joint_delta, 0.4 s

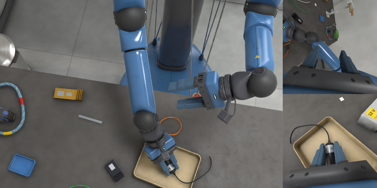R joints -15 13 55 32 -33 133, 579 -14 26, 51 44 -74, 65 -76 -1, 27. L joints -8 0 116 -119 92 4, 433 -30 332, 7 -89 -45, -38 -44 81, 60. Torso joints 845. Base. Camera 789 -101 1240, -36 -3 -93, -9 100 0

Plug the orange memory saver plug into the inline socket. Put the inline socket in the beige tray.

R500500499501501499473 L500500500500500500500 B500500500
